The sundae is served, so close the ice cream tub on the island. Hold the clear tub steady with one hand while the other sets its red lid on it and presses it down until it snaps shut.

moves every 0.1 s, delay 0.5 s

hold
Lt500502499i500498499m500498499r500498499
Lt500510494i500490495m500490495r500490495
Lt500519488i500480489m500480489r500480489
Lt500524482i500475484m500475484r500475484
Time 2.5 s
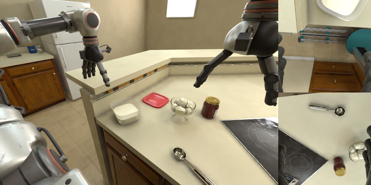C530 R559540319499600500425499566126t500425645i523574647m500574647r477574647e594499242 L454562384500600500575500434126t500576645i523426647m500426647r477426647e394519328

Lt500520483i500480486m500480486r500480486
Lt500513488
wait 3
Rt500498499i500503499m500503499r500503499
Rt500490494i500510495m500510495r500510495
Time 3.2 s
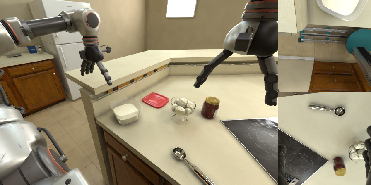C530 R559540319499600500425499566126t500425645i523574647m500574647r477574647e594499242 L454562384500600500575500434126t500595631i523403633m500403633r477403633e394519328

Rt500480487i500520489m500520489r500520489
Rt500476482i500524484m500524484r500524484
Rt500480484i500520486m500520486r500520486
hold
Ri500506495m500506495r500506495
hold
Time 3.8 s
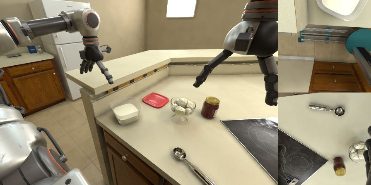C530 R559540319499600500425499566126t500423644i523576646m500576646r477576646e594499242 L454562384500600500575500434126t500602625i523398629m500398629r477398629e394519328

Rt500498498
B500503497
B500509490
B500518481
B499528472
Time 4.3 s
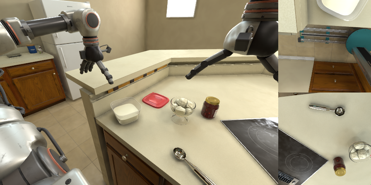C530 R559540319499600500425499566126t500399627i523601629m500601629r477601629e594499242 L454562384500600500575500434126t500602625i523398629m500398629r477398629e394519328

B498537463
B497544455
B495551448
B493557442
B489561438
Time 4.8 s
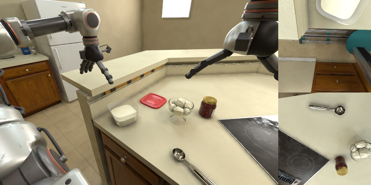C530 R559540319499600500425499566126t500398625i523602629m500602629r477602629e594499243 L454562384500600500575500434126t500602625i523398629m500398629r477398629e393519326

B485563436
B482564434
B479563434
B477561435
B474557438
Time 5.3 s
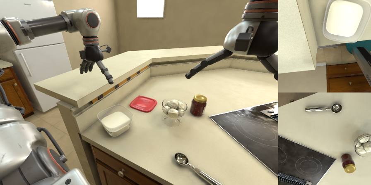C530 R559540319499600500425499566126t500398625i523602629m500602629r477602629e596499243 L454562384500600500575500434126t500602625i523398629m500398629r477398629e394519324

B473551441
B474545447
B476538454
B479530461
B482523469
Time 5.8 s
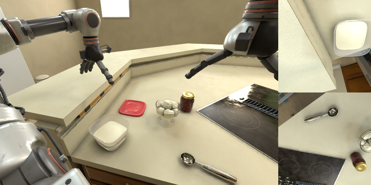C530 R559540319499600500425499566126t500398625i523602629m500602629r477602629e597499244 L454562384500600500575500434126t500602625i523398629m500398629r477398629e395519325

B487516478
B493509488
hold
hold
hold
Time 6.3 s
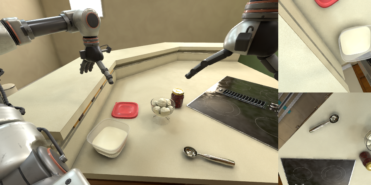C530 R559540319499600500425499566126t500398625i523602629m500602629r477602629e596499243 L454562384500600500575500434126t500602625i523398629m500398629r477398629e395519327

hold
hold
hold
hold
hold
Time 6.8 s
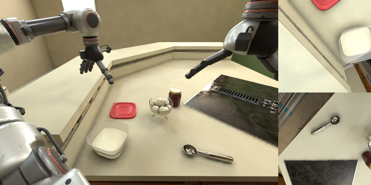C530 R559540319499600500425499566126t500398625i523602629m500602629r477602629e594499242 L454562384500600500575500434126t500602625i523398629m500398629r477398629e394519328

hold
hold
R497504501499502502500 L501501502500501500500
R494509502498504505500 L504503504500503500500
R491516504497507509500 L507505507500505500500
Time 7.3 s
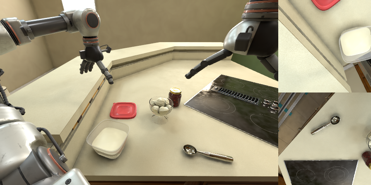C530 R559540319499600500425499566126t500398625i523602629m500602629r477602629e594499242 L454562384500600500575500434126t500602625i523398629m500398629r477398629e394519328

R489521505497509513500 L509506509500507500500
R487524504496510514500 L511508511501509500500
R486525504496511514500e513515505 L513509513501511500500
R486525504496511515500e513515504 L513511514501511500500
R486525504496511515500e515517503 L513511514501511500500
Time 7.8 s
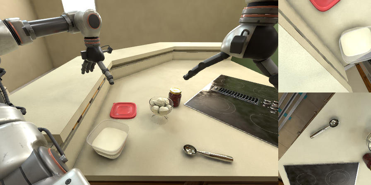C530 R557543319494600498428497570126t500398625i523602629m500602629r477602629e595500244 L455563385500600500573500431126t500602625i523398629m500398629r477398629e395519329

R485526505496511515500e518523505 L514510514501512500500
R485526505496511515500e522531506 L514510515501512500500
R486525504496511515500 L514511515501511500500
R486526504496511515500 L514510514501511500500
R485526504496511515500e521534502 L514510514501512500500
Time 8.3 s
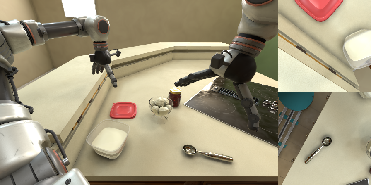C530 R549556322467594494446486583126t500397625i523602629m500602629r477602629e601508247 L461568392500600501558501419126t500602625i523398629m500398629r477398629e401519334

R485525503496511515500e521538502 L514510514501512500500
R485526504496511516500e517533500 L514511514501511500500
R485526504497511515500e515532499 L514512515501511500500
R485526504497511515500e515538499 L513516514501511500500
R485526504496511515500e514541498 L513520513501511499500
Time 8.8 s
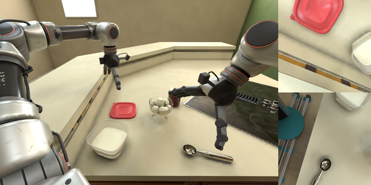C530 R540570324442581497470482594126t500397625i523602629m500602629r477602629e611522250 L469574400499600502538502408126t500602625i523398629m500398629r477398629e409518340

R484526503496511515500e510536499 L512525512501509499500
R483527504496511515500 L509529510500508500500
R479528506496512515500 L507531508500506500500
R473529508496512514500 L506532506501504500500
R465529509496511514500 L504532505501504500500
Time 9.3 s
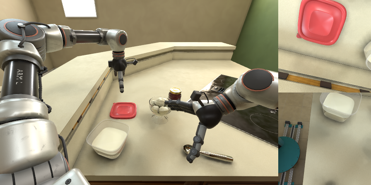C530 R531584327421561506495485599126t500397625i523602629m500602629r477602629e620542250 L477581408499600503517503401126t500602625i523398629m500398629r477398629e418518347

R460530511497510514500e485532514 L503530505501504499500
R459530512497510513500 L503526504501503499500
R462527512497510512500 L503522503500502500500
R471520509498508510500 L503516502
R481514506499505506500 L502510501501501499500
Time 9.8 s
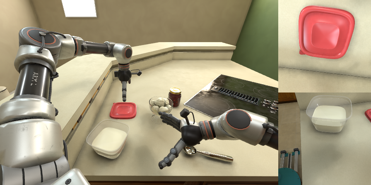C530 R518599331410539520520496598126t500397625i523602629m500602629r477602629e622561251 L481598413499600503504503400126t500602625i523398629m500398629r477398629e424524352

R490508503499503503500 L501504500
L500501500
L500500500500500500500
hold
hold
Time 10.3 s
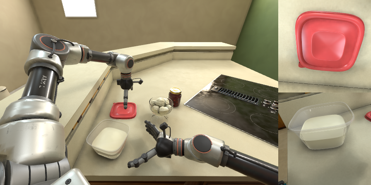C530 R499612337408520533535508593126t500397625i523602629m500602629r477602629e612579258 L483610414500600503500503400126t500602625i523398629m500398629r477398629e427529355

hold
R494503501t500506505i500493504m500493504r500493504 L496506499t500498502i500502501m500502501r500502501
R487507502t500511510i500487508m500487508r500487508 L493514498t500497503i500501501m500501501r500501501
R480511504t500512510i500487508m500487508r500487508 L489522497t500498502i500502501m500502501r500502501
R475513504501499499500t500511510i500493505m500493505r500493505 L486526497i500501501m500501501r500501501
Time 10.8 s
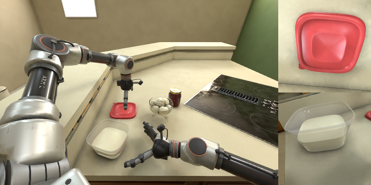C530 R498613337408519534536509593126t500397625i523602629m500602629r477602629e610582259 L483611415500600504499504400126t500602625i523398629m500398629r477398629e427529356

R475511505t500505504i500496503m500496503r500496503 L489524497t500495504i500504503m500504503r500504503
R478507506t500505504i500496503m500496503r500496503 L493521497t500500501i500501500m500501500r500501500
R481504506t500505503i500496503m500496503r500496503 L496517498t500496504i500502502m500502502r500502502
R482503506t500502501i500498501m500498501r500498501 L498514499t500500501i500501500m500501500r500501500
R483503506 L499513500
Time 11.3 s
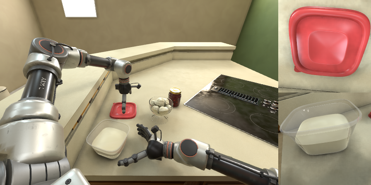C530 R491617338408519534536509593126t500406633i523590636m500590636r477590636e606583262 L480618414500600504499504400126t500600627i523400630m500400630r477400630e425531356

R486502505 L499511500
R492501503 L500506500
hold
Lt500499500
L500501500
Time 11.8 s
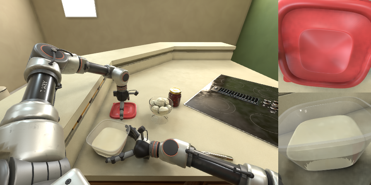C530 R480620342408519533535508593126t500413637i523586639m500586639r477586639e596586267 L477628412500600504499504400126t500598630i523403632m500403632r477403632e423536357

R500500500 Lt500494505i500503502m500503502r500503502
Lt500488509i500509506m500509506r500509506
Lt500487510i500512508m500512508r500512508
Lt500486510i500511507m500511507r500511507
Lt500486510
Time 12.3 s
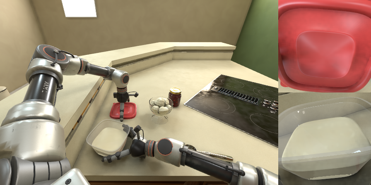C530 R477621343408519534536508593126t500412637i523586639m500586639r477586639e592586269 L477631412500600503499503400126t500599629i523404632m500404632r477404632e423537357

Lt500496503i500501501m500502501r500501501
Lt500494504i500502501m500502501r500502501
Lt500491505i500504502m500504502r500504502
Lt500489506i500505502r500505502
Lt500488507i500506503m500506503r500506503
Li500505503r500505503
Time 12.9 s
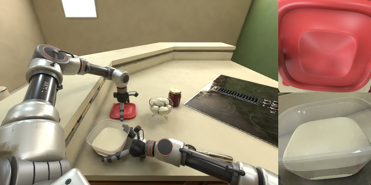C530 R477621343408519534536508593126t500412637i523586639m500586639r477586639e592586270 L477630412500600503499503400126t500595633i523412638m500412638r477412638e423537358

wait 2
Rt500504503i500495503m500495503r500495503 L500497501
Rt500510507i500490507m500490507r500490507 L500489501
Rt500511507i500489507m500489507r500489507 L499480498500501500500
Rt500512506i500489505m500489505r500489505 L499473494500502500500
Rt500499499i500499500m500487503r500487503 L499465490500503500500
Rm500489501r500489501 L499458487500504501500
Ri500502499m500495501r500488500 L498457481499505501500
Rt500504502i500500501m500500501r500501501 L498461475499505500500
